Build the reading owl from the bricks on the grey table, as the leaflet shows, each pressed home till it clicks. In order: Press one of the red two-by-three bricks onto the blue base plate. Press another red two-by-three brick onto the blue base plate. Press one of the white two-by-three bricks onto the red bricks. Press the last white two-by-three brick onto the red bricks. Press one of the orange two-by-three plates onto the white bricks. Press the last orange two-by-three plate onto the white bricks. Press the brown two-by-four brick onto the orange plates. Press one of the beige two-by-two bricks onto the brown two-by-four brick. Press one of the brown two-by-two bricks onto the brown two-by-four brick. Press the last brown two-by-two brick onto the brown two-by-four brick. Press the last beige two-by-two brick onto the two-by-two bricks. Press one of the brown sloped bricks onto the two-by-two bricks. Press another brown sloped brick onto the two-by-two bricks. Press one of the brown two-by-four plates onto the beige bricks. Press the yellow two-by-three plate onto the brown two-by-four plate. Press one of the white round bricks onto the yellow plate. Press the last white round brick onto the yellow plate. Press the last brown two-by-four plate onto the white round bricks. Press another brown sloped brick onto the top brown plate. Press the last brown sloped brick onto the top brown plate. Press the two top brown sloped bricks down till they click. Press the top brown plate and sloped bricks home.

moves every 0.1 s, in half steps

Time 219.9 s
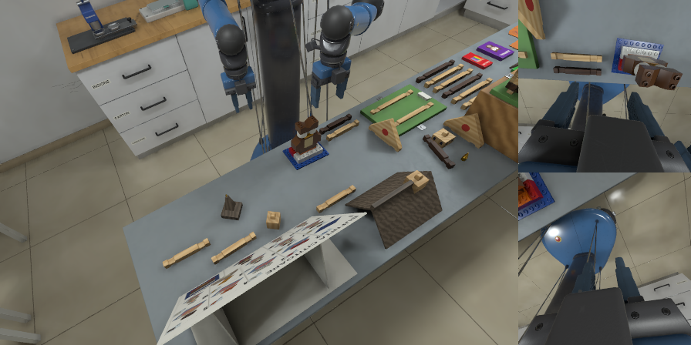C553 R471652430500600500403500475034e448589506 L539645424499600499408498461076e576609492

L575516571503510497500
L575516571500510498500
L575514571500510500500
L575514569500510500500
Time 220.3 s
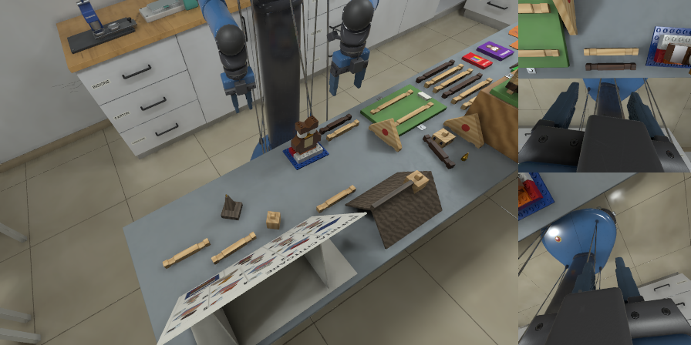C553 R471652429500600500403500475034e448589506 L556649440499600500405500469076e581602515

L572514567500508498500
L563512561500506498500
L553510550500506500500
L537506537
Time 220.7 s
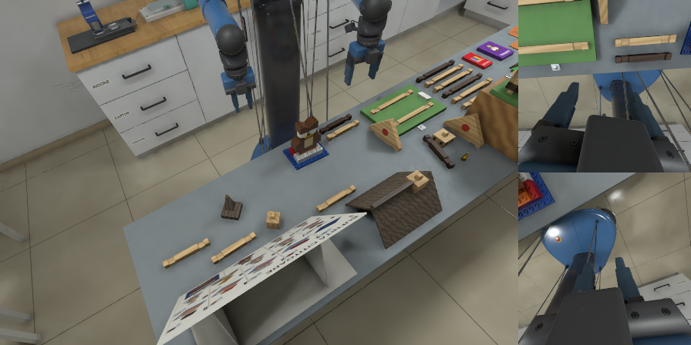C553 R471652430500600500403500475034e447589506 L570651453499600500403499474076e565592533

L526504524
L514504511
L505502503
hold
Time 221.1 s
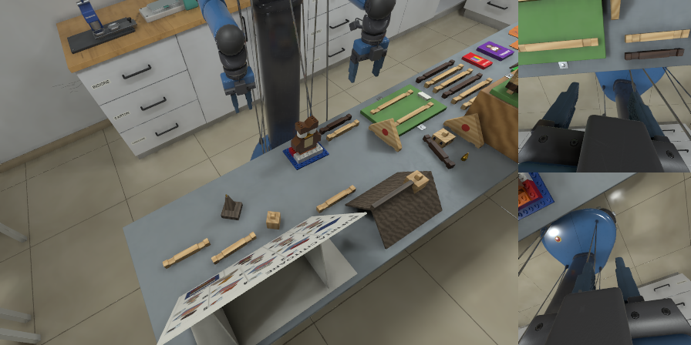C553 R470652429500600500403500475034e447589506 L573652456499600500403500474076e555590534

hold
hold
hold
hold
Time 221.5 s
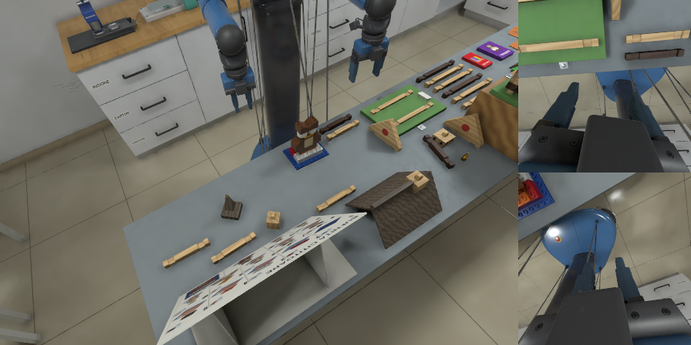C553 R470652430500600500403500475034e447589506 L573652456500600500403500474076e556590534

L500500502
hold
hold
hold
L500498500
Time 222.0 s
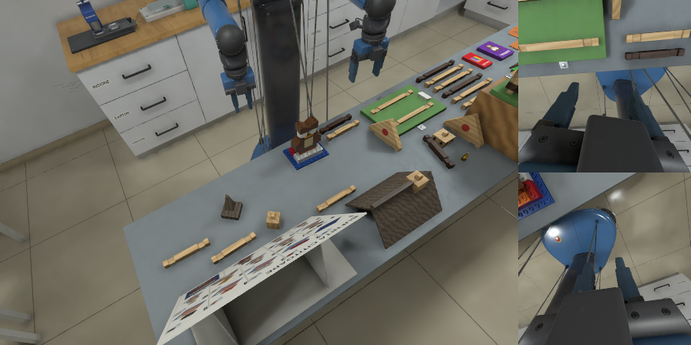C553 R471652430500600500403500475034e447589506 L573652457500600500403500474076e556589534

hold
hold
hold
hold
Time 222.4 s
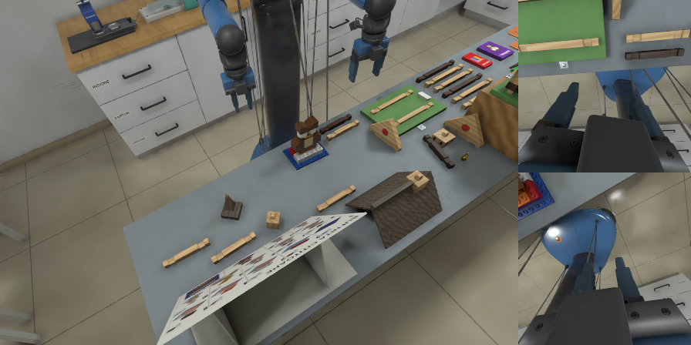C553 R470652430500600500403500475034e447589506 L573652457500600500403500474076e555589534

hold
hold
hold
hold
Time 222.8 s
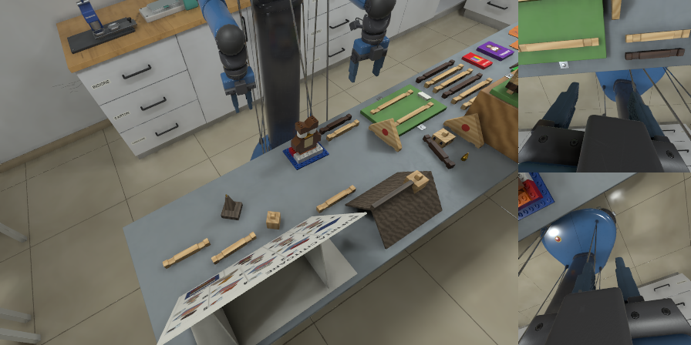C553 R470652430500600500403500475034e447589506 L573652457500600500403500474076e555589534

done
